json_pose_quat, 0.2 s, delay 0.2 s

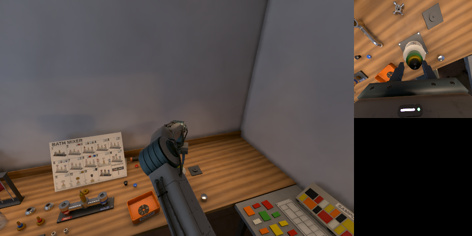R 694 16 209, 0 0 -100, -27 -96 0, 48. Base. Camera 14 135 838, 88 -15 -45, -16 -99 0
{"arm": {"position": [0.694, 0.016, 0.209], "rotation": [0.001, 0.991, -0.135, 0.002], "gripper": 0.048}, "base": [0.000, 0.000, 0.000]}

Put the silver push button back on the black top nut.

{"arm": {"position": [0.673, -0.011, 0.238], "rotation": [0.001, 0.999, 0.033, 0.004], "gripper": 0.066}, "base": [0.000, 0.000, -0.001]}
